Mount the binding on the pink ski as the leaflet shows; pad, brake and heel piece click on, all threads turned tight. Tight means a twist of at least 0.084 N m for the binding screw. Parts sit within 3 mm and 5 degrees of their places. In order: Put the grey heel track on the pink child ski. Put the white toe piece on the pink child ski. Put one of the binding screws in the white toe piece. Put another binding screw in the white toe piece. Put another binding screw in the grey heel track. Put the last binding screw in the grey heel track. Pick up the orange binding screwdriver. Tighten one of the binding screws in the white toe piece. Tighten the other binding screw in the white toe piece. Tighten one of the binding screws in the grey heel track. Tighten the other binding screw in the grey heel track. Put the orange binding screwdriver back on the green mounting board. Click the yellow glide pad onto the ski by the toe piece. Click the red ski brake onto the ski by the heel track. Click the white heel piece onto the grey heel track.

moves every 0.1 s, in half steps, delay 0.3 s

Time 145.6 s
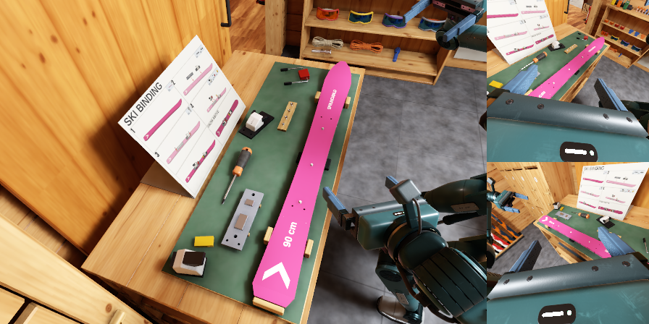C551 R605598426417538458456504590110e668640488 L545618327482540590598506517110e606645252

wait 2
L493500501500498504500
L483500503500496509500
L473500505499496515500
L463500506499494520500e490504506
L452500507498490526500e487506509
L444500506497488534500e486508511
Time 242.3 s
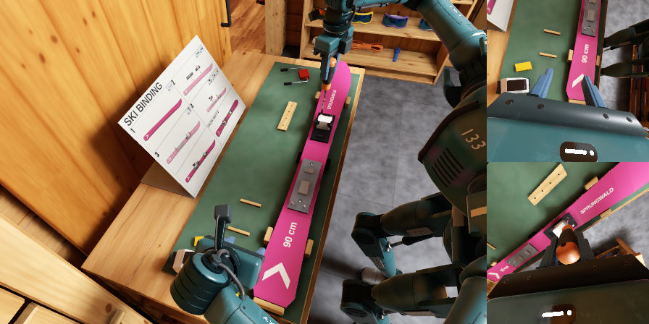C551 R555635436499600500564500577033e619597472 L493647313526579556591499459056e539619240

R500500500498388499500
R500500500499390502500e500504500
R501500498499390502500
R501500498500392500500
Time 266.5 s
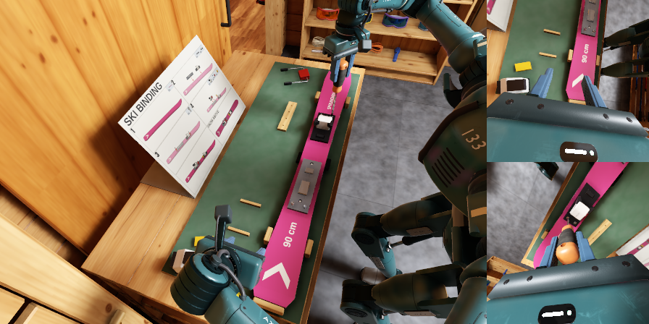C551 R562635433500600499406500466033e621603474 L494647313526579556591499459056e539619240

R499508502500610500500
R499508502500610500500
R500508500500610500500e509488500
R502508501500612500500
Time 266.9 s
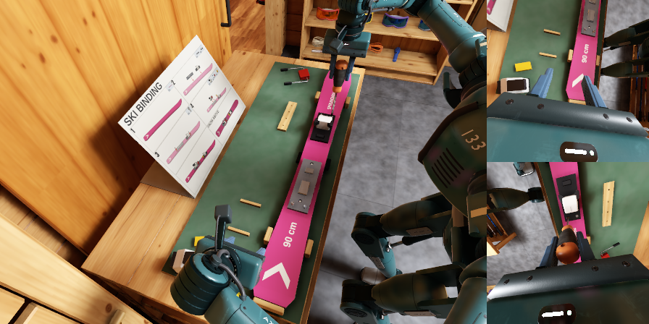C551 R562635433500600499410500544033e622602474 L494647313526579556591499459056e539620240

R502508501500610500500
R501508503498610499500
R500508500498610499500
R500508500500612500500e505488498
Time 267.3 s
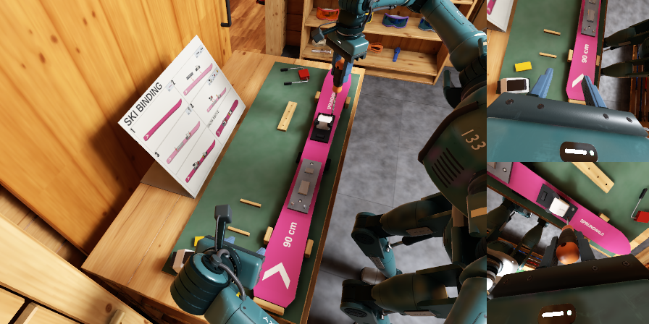C551 R562635433499600500470500595033e623599474 L494647313526579556591499459056e539619240

R500508500500610500500
R502508501500610500500
R502508501500610500500
R502508501500612500500
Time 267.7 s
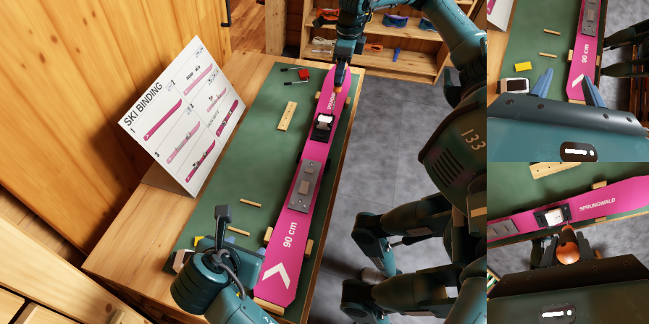C551 R562635433499600501548500588033e623598474 L494647313526579556591499459056e539619240

R500508500498610499500e505488498
R501508498500610500500
R501508498500610500500
R500506500498600499500
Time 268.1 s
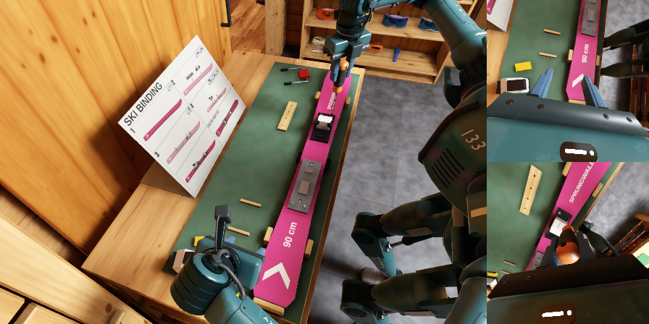C551 R562635433499600501596500527033e624596473 L494647313526579556591499459056e539619240

R500498500498550499500
R500492500498492499500
R500490500500438500500
R500496500500406500500
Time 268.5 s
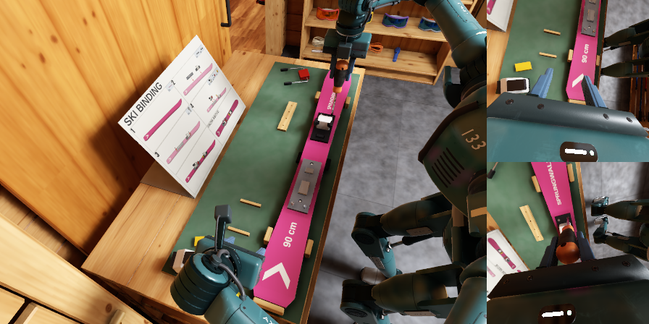C551 R562635433500600501590500456033e624594473 L494647313526579556591499459056e539619240

R500500500499392502500e502504501
R499500502499390502500
R500498500500390500500
R500500500500390500500
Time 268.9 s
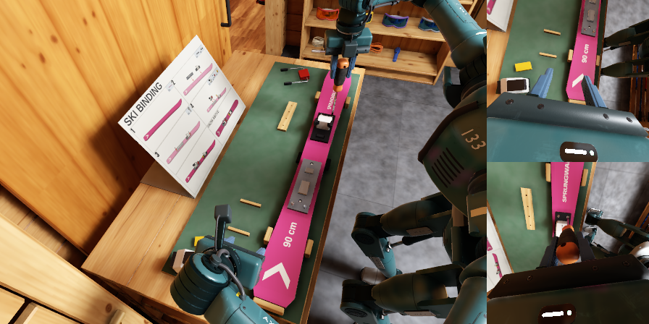C551 R562634433500600501600500505033e624595473 L493647313526579556591499459056e539619240

R498500499500388500500
R498500499500390500500
R498500499500388500500e497506501
R500500500500390500500
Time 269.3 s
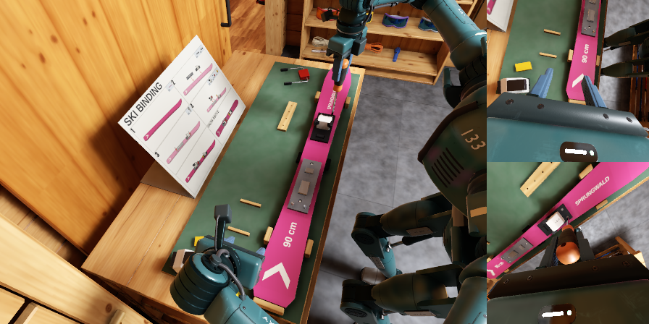C551 R562634433499600500564500577033e624597473 L493647313526579556591499459056e539619240

R500500500500390500500
R500500500498390499500
R498500499498390499500e497504501
R499500497500390500500
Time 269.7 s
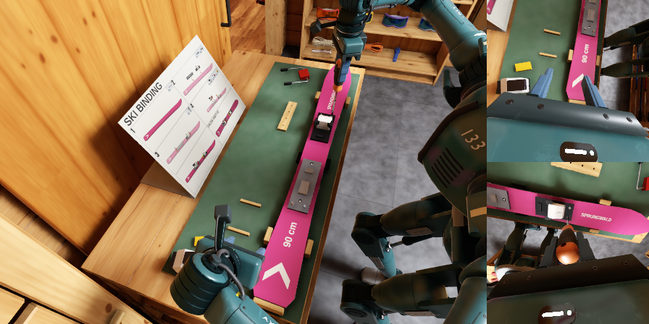C551 R562634433499600500487500599033e623599474 L493647313526579556591499459056e539619240

R501500498499390502500
R501500498500388500500
R500500500500390500500
R501500498498388499500e497506501
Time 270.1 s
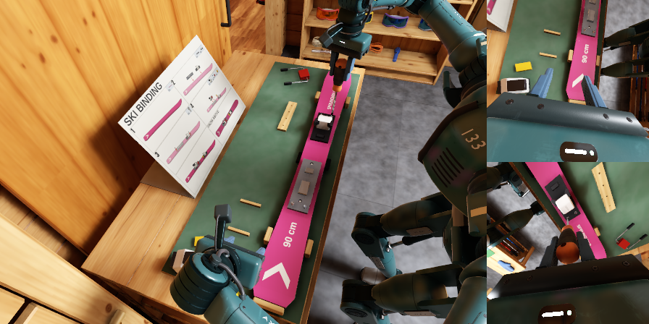C551 R562634433499600499418500557033e622600474 L493647313526579556591499459056e539619240

R502500501498390499500
R502500501500390500500
R500500500500390500500
R501500498500396500500e496506500
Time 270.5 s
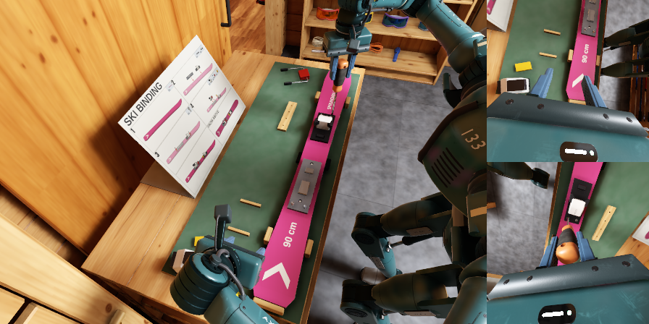C551 R562634433500600498402500478033e621603474 L493647313526579556591499459056e539619240

R500508500500420500500
R500514500500448500500
R500512500500474500500
hold
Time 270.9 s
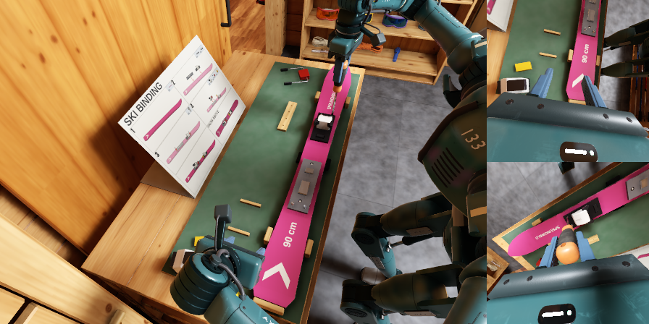C551 R562635433501600499446500416033e620605474 L493647313526579556591499459056e539619240

hold
R500508500500546500500
R500508500500590500500e508496502
R500508500500608500500e509488500
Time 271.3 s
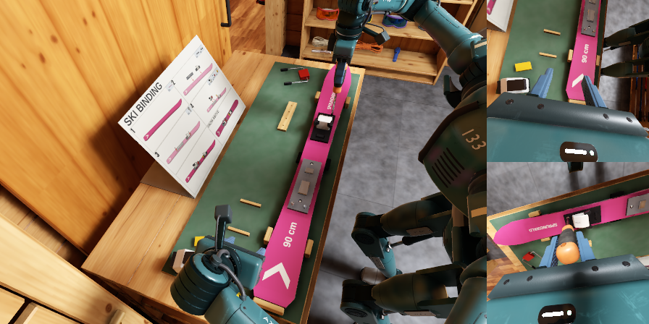C551 R562635433501600500461500408033e620606474 L494647313526579556591499459056e539619240

R498508499500610500500
R498508499500608500500
R499508502498610499500
R499508502498610499500
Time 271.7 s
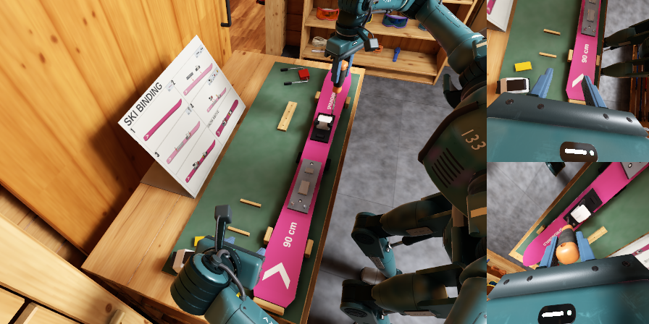C551 R562636433500600500415500448033e620604474 L494647313526579556591499459056e539619240

R500508500500612500500e508494502
R500508500500610500500e509488500
R500508500500610500500
R499508502498612499500
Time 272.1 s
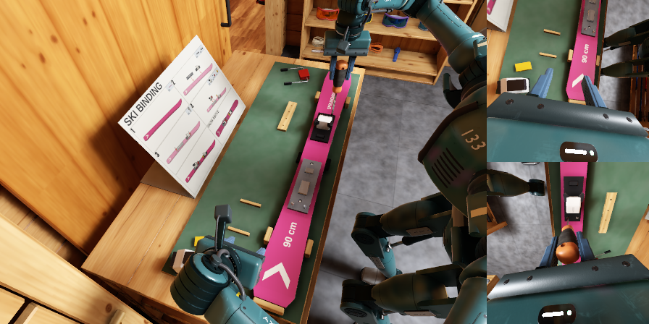C551 R562636433500600499403500526033e621603474 L494647313526579556591499459056e539620240

R499508502500610500500
R502508501500610500500
R502508501500612500500e509490500
R502508501500610500500
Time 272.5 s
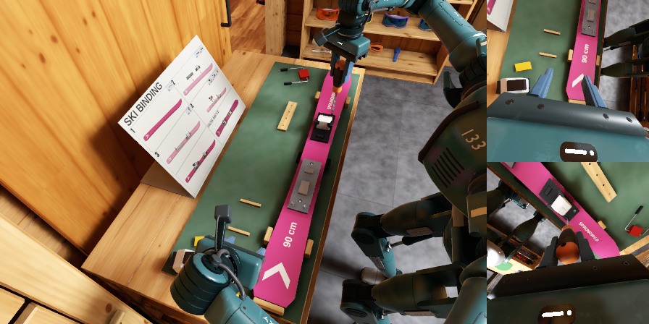C551 R562636433499600500451500587033e622601474 L494647313526579556591499459056e539619240

R500510500500610500500
R500510500498610499500
R502510501498612499500
R502510501500610500500e507490499
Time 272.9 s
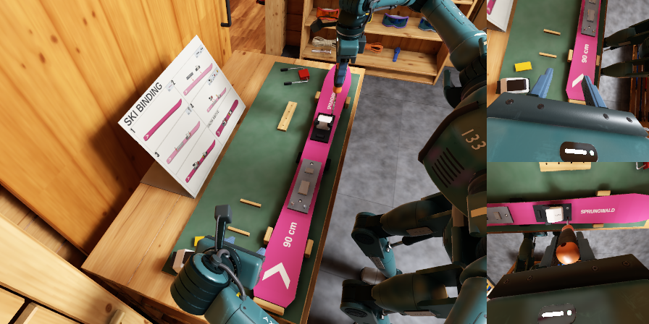C551 R562636433499600500529500596033e623599474 L494647313526579556591499459056e539619240

R500510500500610500500
R500510500498610499500
R500510500498610499500
R501510498500610500500
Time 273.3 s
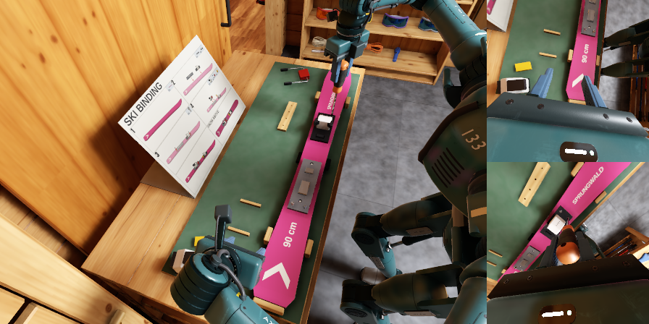C551 R562636433499600501589500546033e624597474 L494647313526579556591499459056e539619240

R501508498500600500500e505488498
R500500500498552499500
R500492500498492499500
R500492500498438499500
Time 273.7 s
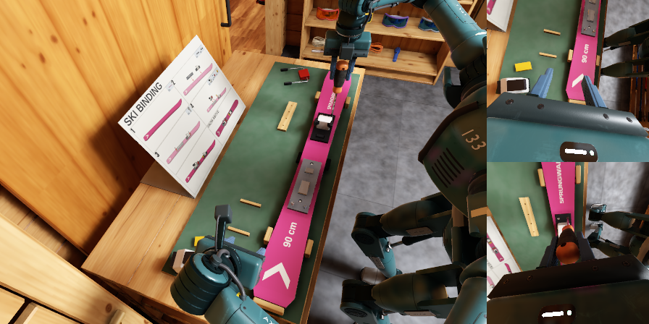C551 R562636433500600501595500469033e624596473 L494647313526579556591499459056e539619240

R500496500499406502500
R499498502499394502500
R499500502500390500500
R498500499500388500500e497506501
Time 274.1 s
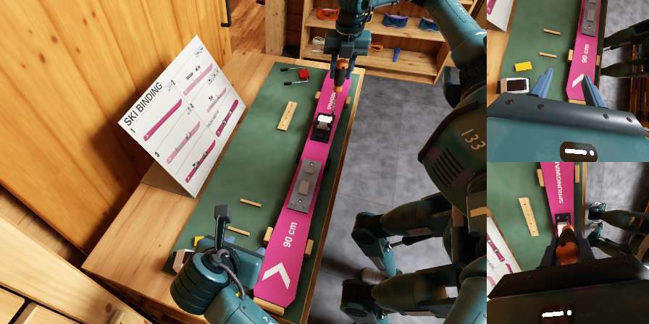C551 R562635433500600500599500486033e624595473 L494647313526579556591499459056e539619240

R498500499500392500500
R500500500500392500500
R500500500499390502500
R500500500499388502500e500504500
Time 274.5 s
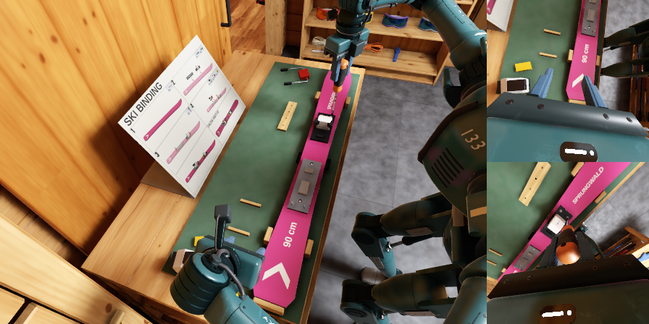C551 R562635433500600500578500563033e623597473 L493647313526579556591499459056e539619240

R498500499500392500500
R498500499500390500500
R500500500500390500500
R501500498500388500500
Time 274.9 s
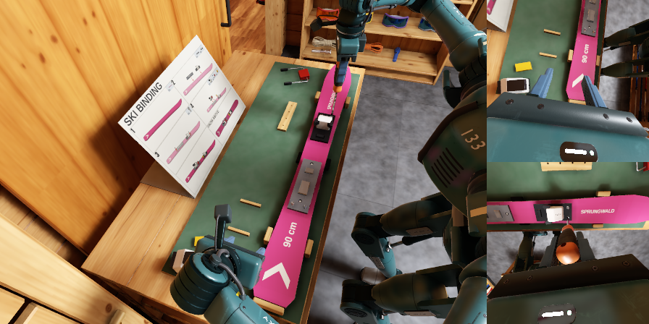C551 R562635433499600500507500600033e623599474 L494647313526579556591499459056e539619240

R501500498500390500500
R501500498498390499500e497506501
R501500498498388499500
R500500500500390500500
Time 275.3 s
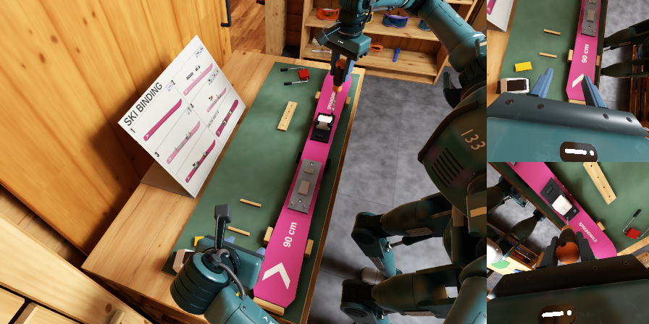C551 R562635433499600499432500573033e622602474 L494647313526579556591499459056e539619240

R500500500500390500500e496506500
R500500500500390500500
R501500498500388500500
R501500498500390500500
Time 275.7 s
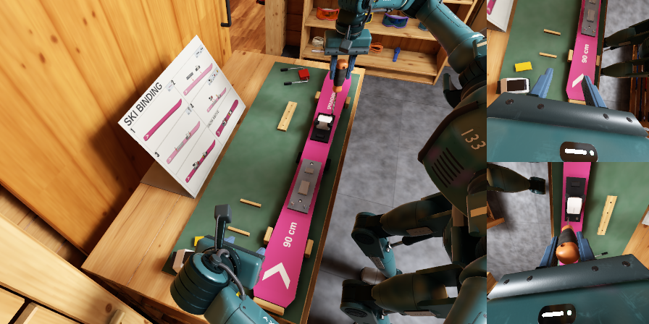C551 R562635433500600499400500500033e621603474 L493647313526579556591499459056e539619240

R500502500500394500500e504490500
R502508501500420500500
R502512501500450500500
R500512500498476499500
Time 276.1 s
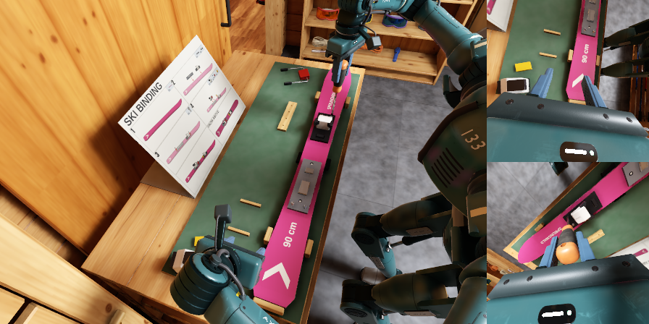C551 R562635433501600499433500426033e620605474 L493647313526579556591499459056e539619240

R500510500498492499500
hold
hold
R498510499498540499500
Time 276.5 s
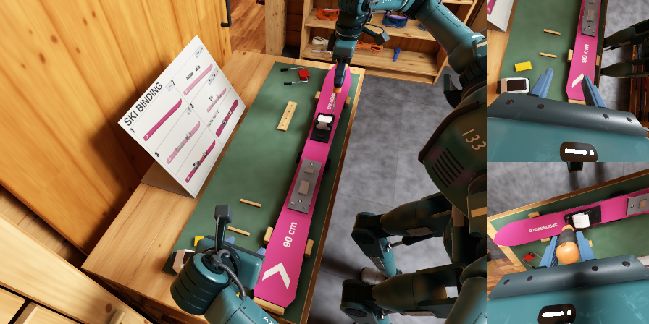C551 R562636433501600500460500408033e620604474 L494647313526579556591499459056e539619240

R498510499498578499500e506494501
R498510499500594500500e508494502
R500510500500596500500e508496502
R500510500500598500500e508496502
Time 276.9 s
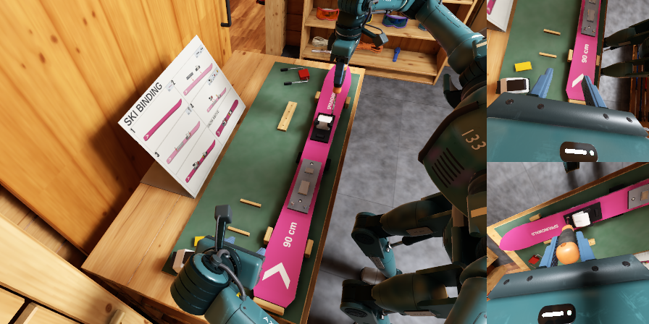C551 R562636433501600500444500417033e620604474 L494647313526579556591499459056e539619240

R499510502498596499500e506498501
R497510501498596499500e506498501
R500510500500598500500e506498501
R500510500500598500500e506496501
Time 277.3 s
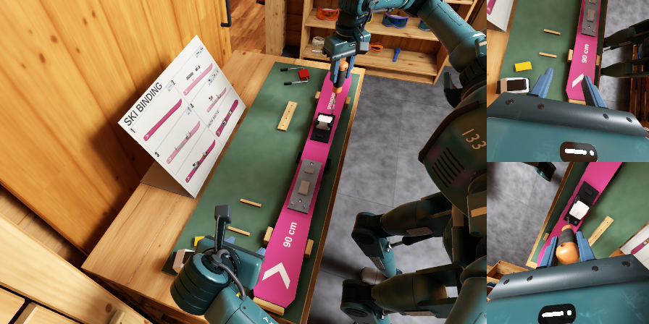C551 R562636433500600500404500472033e621602474 L494647313526579556591499459056e539619240

R499510502500598500500e506496501
R499510502498598499500e506496501
R500510500500588500500
R500510500500556500500
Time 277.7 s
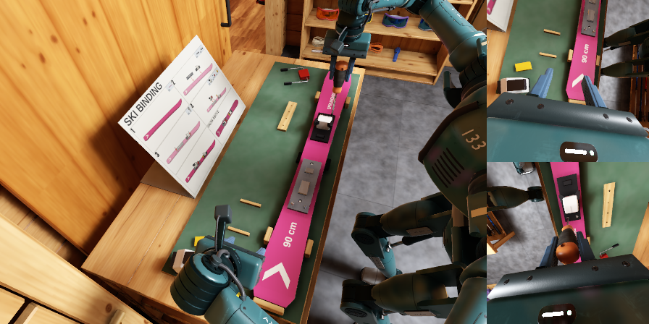C551 R562636433500600499409500542033e622601474 L494647313526579556591499459056e539619240

hold
R500510500498508499500
hold
hold
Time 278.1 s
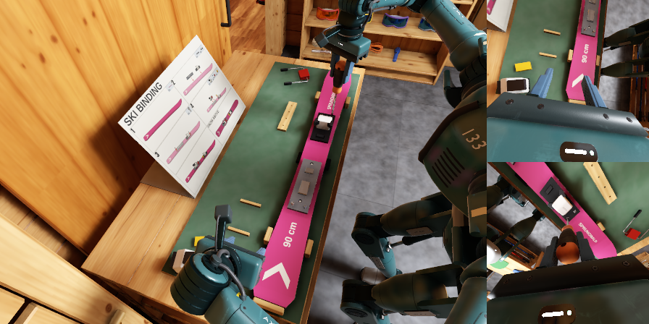C551 R562636433499600500440500580033e623599474 L494647313526579556591499459056e539619240

R500510500498516499500
R500510500498528499500
R500510500498524499500
hold
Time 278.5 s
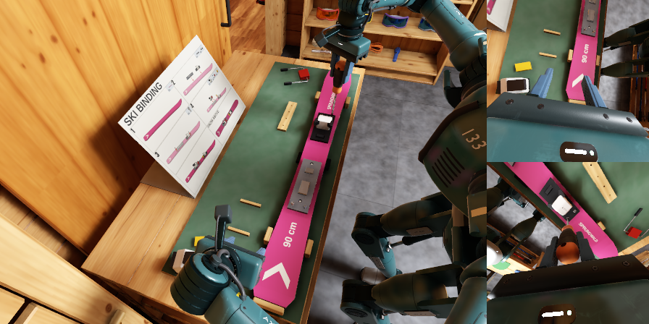C551 R562636433499600500441500581033e623599474 L494647313526579556591499459056e539619240

hold
R500502500498488499500
R500494500498466499500
R500492500497434501500
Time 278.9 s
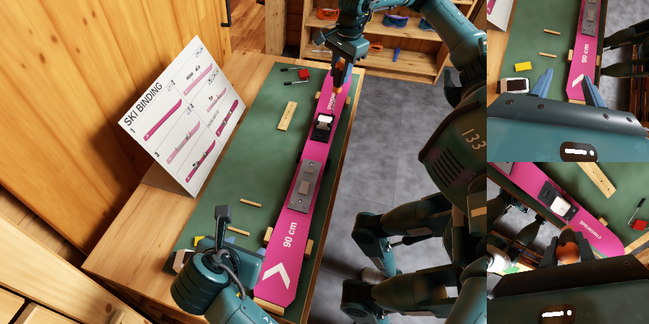C551 R562636433499600500451500587033e622599474 L494647313526579556591499459056e539619240

R501492498497406501500e498502499
R500496500500394500500e496504500
R500496500500390500500
R500496500500388500500
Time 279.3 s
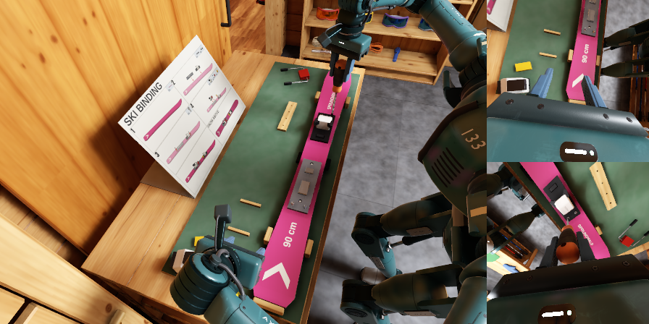C551 R562635433499600499423500564033e622600474 L493647313526579556591499459056e539619240

R501494498500398500500e496504500
R501480498500436500500
R499464497500476500500
R490448484500492500500e484460488
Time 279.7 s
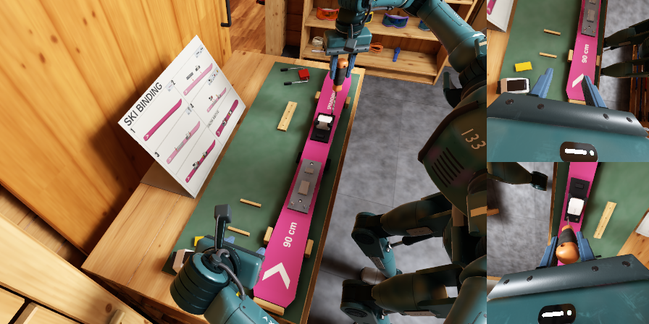C551 R562634433500600499401500487033e621602474 L493647313526579556591499459056e539619240

R481444466500490500500e476436477
R470454443500484500500e459442471
R462470423500478500500e440454464
R456486413500474500500
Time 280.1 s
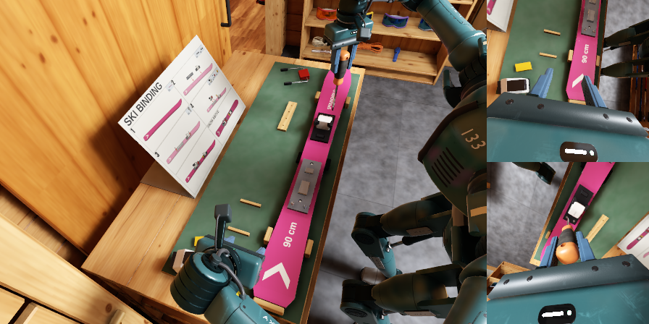C551 R561625430500600499406500466033e619598472 L494647313526579556591499459056e539619240

R455492411499474502500
R453496405499472502500
R452500407500472500500
R451500404500472500500e428482433
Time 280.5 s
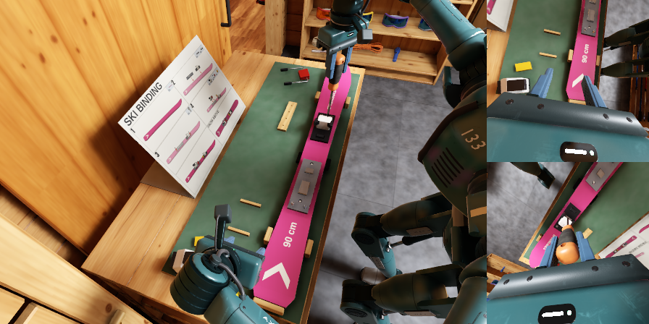C551 R553620414501600499413500451033e607587465 L493647313526579556591499459056e539619240

R453500405499472502500
R453500405499472502500
R451500404499472502500
R452500407500472500500
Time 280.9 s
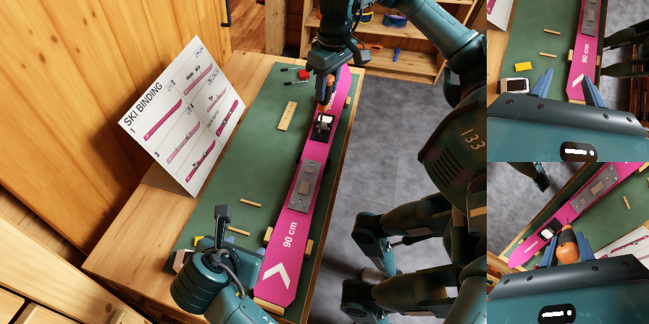C551 R542619393501600499425501434033e590583451 L493647313526579556591499459056e539619240

R452504407500472500500
R452510407499472502500
R453516410499472502500e465506409
R462534423499476502500
